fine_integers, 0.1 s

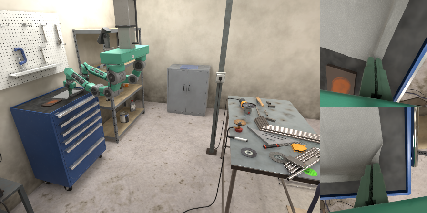R 635 -116 124, 22 3 -98, 14 -99 0, 2. L 635 105 123, 22 -4 -97, -98 0 -22, 2. Base. Camera -783 1549 774, 28 -87 -40, -95 -30 -1
63541,-11627,12399,-31011,-2140,-3487,239,63511,10543,12346,-21178,21195,-2756,200,0,0,0

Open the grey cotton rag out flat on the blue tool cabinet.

61176,-11642,9556,-31222,-2144,-1377,529,61148,10570,9562,-21808,21833,-1039,410,-2,15,2
